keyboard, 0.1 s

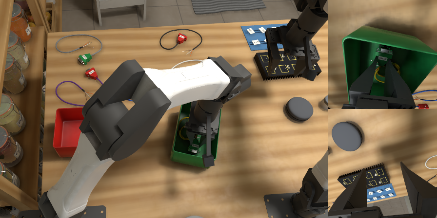R 393 597 488, -2 100 5, -100 -2 -5, 75. L 150 690 303, 0 100 1, -98 0 19, 20. Camera 719, 8 86 51, 100 -9 0

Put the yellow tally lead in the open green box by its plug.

L> x10
